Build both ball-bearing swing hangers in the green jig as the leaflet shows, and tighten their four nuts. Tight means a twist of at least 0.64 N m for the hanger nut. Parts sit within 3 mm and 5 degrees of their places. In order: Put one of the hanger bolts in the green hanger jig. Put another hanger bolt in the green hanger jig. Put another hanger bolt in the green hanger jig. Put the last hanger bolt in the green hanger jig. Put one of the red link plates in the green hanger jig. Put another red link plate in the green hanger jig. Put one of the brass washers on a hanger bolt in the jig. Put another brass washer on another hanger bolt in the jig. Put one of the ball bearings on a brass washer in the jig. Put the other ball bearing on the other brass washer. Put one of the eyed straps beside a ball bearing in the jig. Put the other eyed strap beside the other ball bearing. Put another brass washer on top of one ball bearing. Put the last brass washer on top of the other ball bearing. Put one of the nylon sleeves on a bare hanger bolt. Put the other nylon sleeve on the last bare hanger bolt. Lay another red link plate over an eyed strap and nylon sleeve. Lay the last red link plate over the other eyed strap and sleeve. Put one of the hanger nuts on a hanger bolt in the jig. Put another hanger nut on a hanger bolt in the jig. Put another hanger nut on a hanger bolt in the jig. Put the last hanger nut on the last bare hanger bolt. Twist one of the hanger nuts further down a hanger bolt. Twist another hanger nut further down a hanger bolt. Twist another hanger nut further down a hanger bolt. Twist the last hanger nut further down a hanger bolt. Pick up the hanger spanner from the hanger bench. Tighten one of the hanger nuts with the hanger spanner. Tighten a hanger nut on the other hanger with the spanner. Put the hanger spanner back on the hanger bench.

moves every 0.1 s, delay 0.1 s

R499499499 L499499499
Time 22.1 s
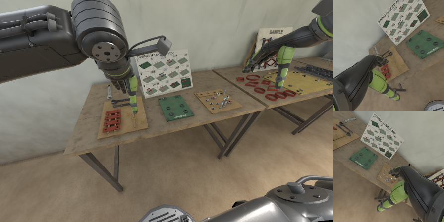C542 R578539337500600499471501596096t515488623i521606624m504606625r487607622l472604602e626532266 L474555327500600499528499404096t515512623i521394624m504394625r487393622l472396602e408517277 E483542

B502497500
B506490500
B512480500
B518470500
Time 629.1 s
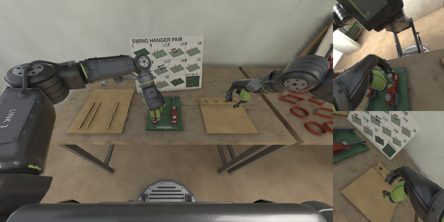C550 R572586334501600499474501597024t515527624i524566625m506566625r490540566l479539559e631541256 L486602329501600496440504580021t514472624i524435625m506435625r490458562l478460557e414544308 E500550

L500498498501452499500l500500502
L499498498501452499500r500500502e463488476
L499499497501452499500r500501501
L500499497501457499500r500501501l501500501e481475480
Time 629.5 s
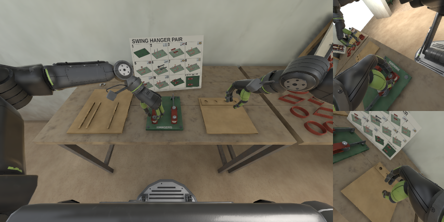C550 R572586334501600499474501597024t515527624i524566625m506566625r490540566l479539559e632541256 L486602329503600499401503512022t514472625i524435625m507434625r490458564l478460559e399538299 E500550

L501498498500463499500r500501501
L501499499500467500500
L501499499501472500500r500501501l500501501e511459492
L501499498501479499500e519457494
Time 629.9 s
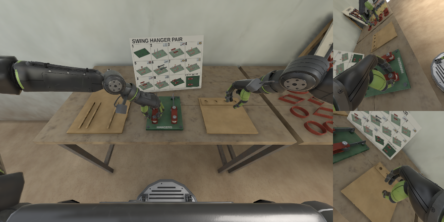C550 R572586334501600499474501597024t515527624i524566625m506566625r490540566l479539559e631541256 L486602329503600502406503466022t514472625i524435625m507434625r490459565l479461560e399523294 E500550

L500499498500484499500
L499499499500485500500
L499499498500486500500e516480497
L500499498499486500500
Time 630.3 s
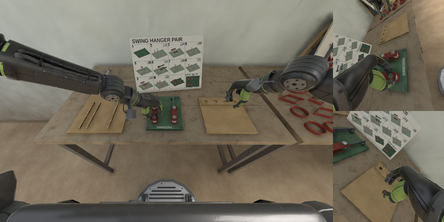C550 R572586334501600499474501597024t515527624i524566625m506566625r490540566l479539559e631541256 L486602328503600502414503449022t514472625i524435625m507434625r490460566l478461560e407509292 E500550

L499499499500484500500e483524504
L499499500500475500500e479539509
L499499500500465500500
L500498501501458500500
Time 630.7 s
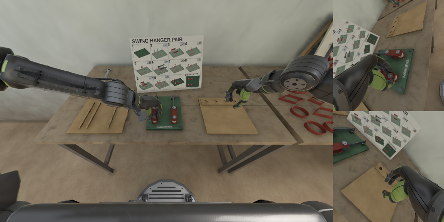C550 R572586334501600499474501597024t515527624i524566625m506566625r490540566l479539559e632541256 L487602328501600502445503417022t514472625i524435625m507434625r490460566l478461560e402522295 E500550

L502498500501455500500
L503499499501453500500
L502500499500452500500e550497523
L500500500500451500500
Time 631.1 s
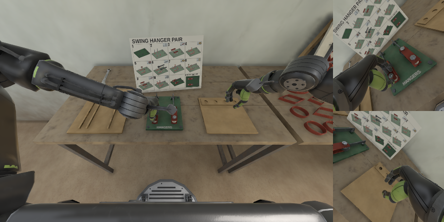C550 R572586334501600499474501597024t515527624i524566625m506566625r490540566l479539559e631541256 L487602329500600504512504401022t514472625i524435625m507434625r490460566l478461560e417523304 E500550

L500499500500451501500
L500500499499451501500e547503513
L499500499499452501500e543500508
L499499499500463501500
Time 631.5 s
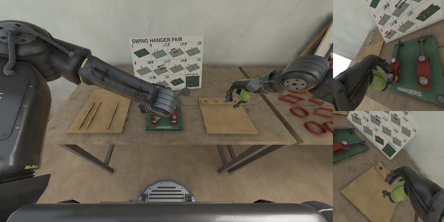C550 R572586334501600499474501597024t515527624i524566625m506566625r490540566l479539559e631541256 L487602329497600503569504428022t514472625i524435625m507434625r490460566l478461560e436524310 E500550

L500499499500482501500
hold
hold
hold
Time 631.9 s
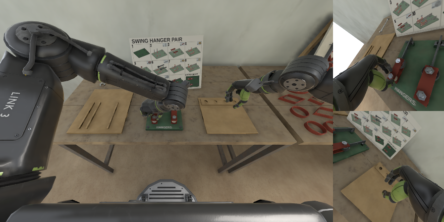C550 R572586334501600499474501597024t515527624i524566625m506566625r490540566l479539559e631541256 L487602329496600503580505440022t514472625i524435625m507434625r490460566l478461560e439525311 E500550

L499501499
L499502499t501494500i500505500m500504500
hold
Lm500504500
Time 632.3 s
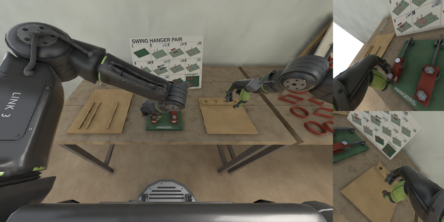C550 R572586334501600499474501597024t515527624i524566625m506566625r490540566l479539559e631541256 L487603329496600502579505439014t515468625i524439625m507437625r490460566l478461560e439525311 E500550

Lt500498499i500501500m500501500
Lt500494498i500502499m499502499r500500498l501499498
Lt501493498i499503499r500500497
L499499499500503500500m500503499l501500497
L499499499500520500500r500500497l501500497e489493496
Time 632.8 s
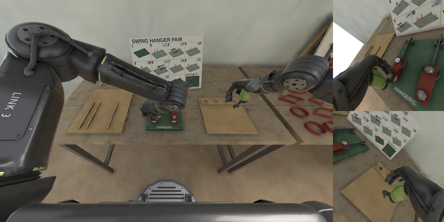C550 R572586334501600499474501597024t515527624i524566625m506566625r490540566l479539559e631541256 L487603329496600502579505439011t515466624i524440625m506438625r490460564l479460558e439525311 E500550

L499500499500538499500t500495499i500503499r500500497
L498499498500547499500l500500498
L498500497500548500500r500500497l500500498e458492488
L498500498500548500500l500500498
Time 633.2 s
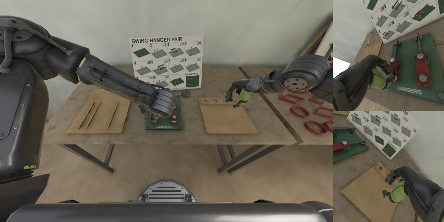C550 R572585334501600499474501597024t515527624i524566625m506566625r490540566l479539559e631540256 L487602329498600504534504406010t516465624i524440625m506439624r490460561l479461555e425521307 E500550

L499500498500548500500e451501482
L498500498500547500500i499502500r500499499l500499498
L498500498500547500500e458504478
L498500499500544499500
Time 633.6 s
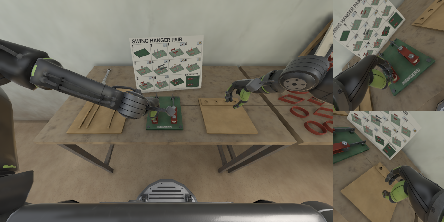C550 R572586334501600499474501597024t515527624i524566625m506566625r490540566l479539559e631541256 L487603328500600504455503411009t516465624i523441625m506439624r490459558l479460553e406522298 E500550

L498501499499541499500t498495498r499499499l500499499e483490483
L498501499499534500500
L499500499499524500500t498497499l500499500e510476494
L499500500499518500500m500503499r500499500
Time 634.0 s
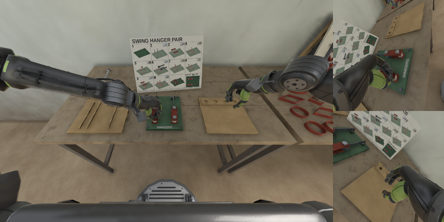C550 R572586334501600499474501597024t515527624i524566625m506566625r490540566l479539559e631541256 L487603328502600502417503444008t515464623i523441625m506438624r490459558l478459552e403515293 E500550

L498500501500516500500e502495499
L498500501501516500500t499496499
L498500500500517500500e477538504
L498500500500523500500m500502500e474554506
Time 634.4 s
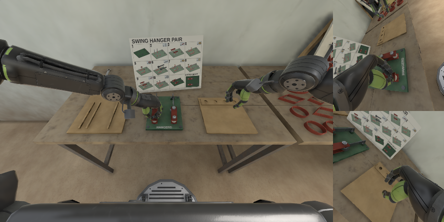C550 R572586334501600499474501597024t515527624i524566625m506566625r490540566l479539559e631541256 L486602329503600502407503463009t515464624i523442625m506439624r490458558l478459552e400520294 E500550

L497500500500530500500e481561508
L497500501499534500500e493553510
L498500501499539500500t498497499
L498500501500545500500t498499500i500501500m500501500l501501501
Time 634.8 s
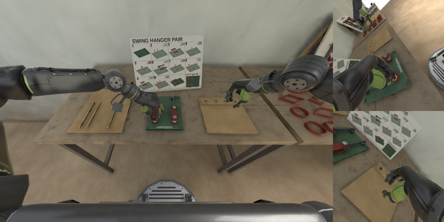C550 R572586334501600499474501597024t515527624i524566625m506566625r490540566l479539559e632541256 L486602329503600500400503507008t516463624i523441625m507439625r490458558l478459552e397542298 E500550

L499500501500549500500t498500500r500500501e532517524
L499501501500549500500i501501500r500501502l501501502
L499501501500549501500t499501500i501500500r500501503e543505523
L499501500500548501500l500501502
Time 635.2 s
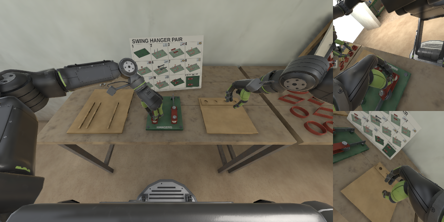C550 R572586334501600499474501597024t515527624i524566625m506566625r490540566l479539559e631541256 L486602329504600498429504571009t515464624i524441625m506439625r490458559l479460554e412547308 E500550

L499500500500548502500m500500499r500501502l500501502e546498517
L499500500500548502500m500499500r500500502l500501502e547494514
L499500500500549501500r500500502l500500502
L500500500500546501500t500498499m500501500e538498507
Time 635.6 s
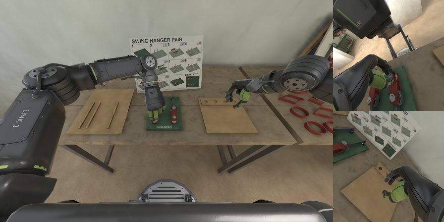C550 R572586334501600499474501597024t515527624i524566625m506566625r490540566l479539559e631541256 L486602330501600496494504600010t515465624i524441625m506439624r490459562l478461556e430546314 E500550

L500499500500531501500t500497499i499501499m500502499l501499500
Lt500496499i499502499r500500498l501499498
L498500499m500503499r500500497
Lt500496499l500500498
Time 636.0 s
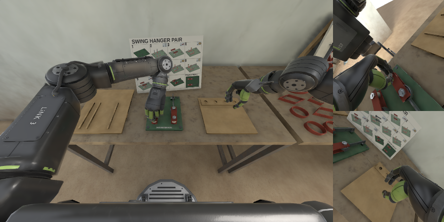C550 R572586334501600499474501597024t515527624i524566625m506566625r490540566l479539559e631541256 L486603330499600495530505595010t515465624i524441625m506439624r490459562l479460556e436546315 E500550

Ll500500499
Lt500499500i500501500m500501500r500500501
Lt500501500i500498500m500499500l500500501
Lt500503500i500496500m500497500
Lt500505500i500495500m500495500
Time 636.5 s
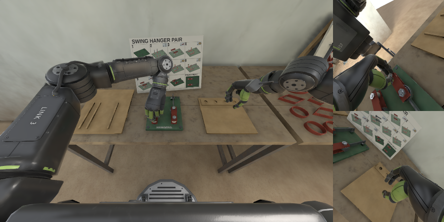C550 R572586334501600499474501597024t515527624i524566625m506566625r490540566l479539559e631541256 L486603330499600495530505595013t515466624i523439625m506437624r490459561l478460555e436546315 E500550

Li500496500
hold
Lt500502500i500498500m500500501r500500502l500500502
L499498499t500502500i500498500r500501503
L499493499500499500500t500502500
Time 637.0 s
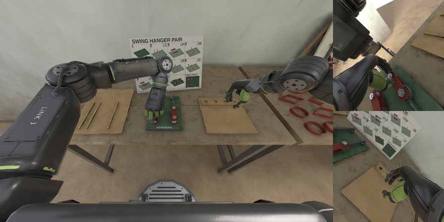C550 R572586334501600499474501597024t515527624i524566625m506566625r490540566l479539559e631541256 L486603330499600496529505595020t515470624i523436625m506434625r490459562l478460556e436546315 E500550

L499486500500497500500i500498501r500500502l500500502
L499485502501492500500t500501501m500499500r500500502
L499488503501488500500
L499491503500488500500l501501501
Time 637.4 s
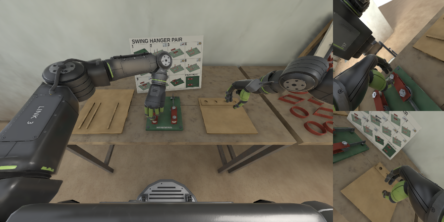C550 R572586334501600499474501597024t515527624i524566625m506566625r490540566l479539559e631541256 L486598331499600496519504598023t515472625i524433626m506434626r490460566l478460559e435544314 E500550

L499493502500490500500
L499495500500494500500
hold
L499499499
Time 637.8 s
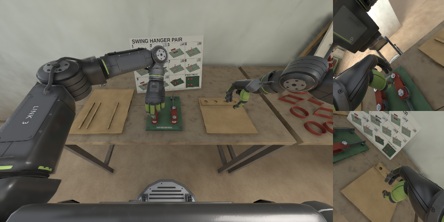C550 R572586334501600499474501597024t515527624i524566625m506566625r490540566l479539559e631541256 L486596331499600496509504599024t515472625i524433626m506433626r490460566l479461559e433544314 E500550

Le502497500
hold
hold
hold
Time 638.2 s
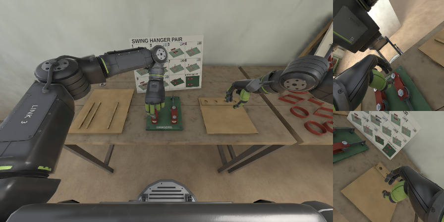C550 R572586334501600499474501597024t515527624i524566625m506566625r490540566l479539559e631541256 L486596332499600496509504599024t515472625i524433626m506433626r490460566l479461559e434543314 E500550

hold
L499490499
L499482499
L499486499t500501500
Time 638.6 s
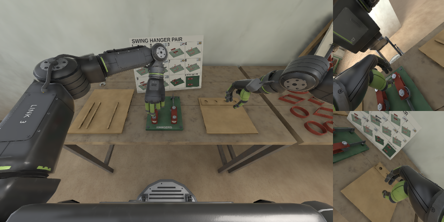C550 R572586334501600499474501597024t515527624i524566625m506566625r490540566l479539559e631541256 L486591332499600496509504599024t515472625i524433626m506433626r490460566l479461559e434541314 E500550

hold
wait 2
Lt501504500i500494501m500504497
Lt500516502i498482502m499516486
Lt500529501i495469501m499523467
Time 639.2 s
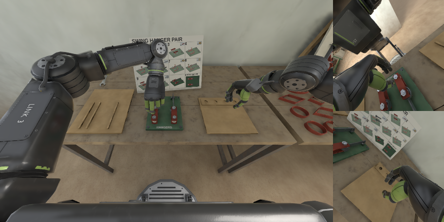C550 R572586334501600499474501597024t515527624i524566625m506566625r490540566l479539559e631541256 L486591332499600496509504599026t515475625i524430626m506436624r490460566l479461559e434541314 E500550

Lt500534498i495469498m500517461
Lt501525496i494478495m501507465
Li496490497
Li497495498m500501491
